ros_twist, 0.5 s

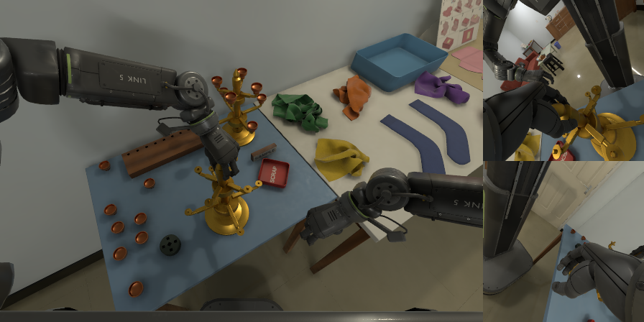R 294 -182 182, 0 0 -100, -26 97 0, 20, tips 13 23 105, 20 56 105, 5 56 106, -8 34 55, -18 33 50. L 431 47 263, 0 -1 -100, 69 73 -1, 20, tips 18 -23 104, 21 -57 106, 3 -54 104, -8 -36 47, -18 -35 43. Base. Head 0 54. Camera 129 -2 730, 58 0 -82, 0 -100 0

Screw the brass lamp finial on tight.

right_twist: {linear: {x: 0.000, y: 0.000, z: 0.000}, angular: {x: 0.00, y: 0.00, z: 0.00}}
right_gripper: {position: 0.021}
right_thumb: {thumb_x: 0.000, thumb_y: 0.000, thumb_z: 0.000}
right_index: {index_x: 0.000, index_y: 0.000, index_z: 0.000}
right_middle: {middle_x: 0.000, middle_y: 0.000, middle_z: 0.000}
right_ring: {ring_x: 0.000, ring_y: 0.000, ring_z: 0.000}
right_little: {little_x: 0.000, little_y: 0.000, little_z: 0.000}
left_twist: {linear: {x: 0.000, y: 0.000, z: 0.000}, angular: {x: 0.00, y: 0.00, z: -0.01}}
left_gripper: {position: 0.005}
left_thumb: {thumb_x: 0.006, thumb_y: 0.018, thumb_z: 0.012}
left_index: {index_x: 0.002, index_y: -0.012, index_z: 0.005}
left_middle: {middle_x: 0.000, middle_y: -0.007, middle_z: 0.003}
left_ring: {ring_x: 0.000, ring_y: 0.000, ring_z: 0.000}
left_little: {little_x: 0.000, little_y: 0.000, little_z: 0.000}
cmd_vel: {linear: {x: 0.000, y: 0.000}, angular: {z: 0.000}}
head: {pan: 0.00, tilt: 0.00}
